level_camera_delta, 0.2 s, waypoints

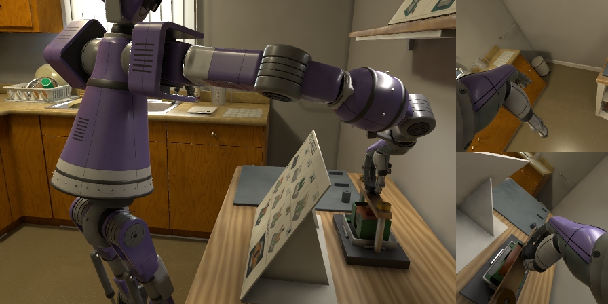R 368 331 835, 0 100 1, 1 -1 100, 31, tips 15 24 124, 24 70 126, 6 70 125, -10 40 65. L -182 235 1522, 0 100 0, -62 0 -79, 96, tips 15 12 123, 21 -106 124, 4 -106 125, -13 -107 122. Base. Camera 1356, 0 29 96, 100 -2 0

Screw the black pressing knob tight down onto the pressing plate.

R500500498500551500484t502515496i498491498m500493498r500500498 L500500500 B500500500
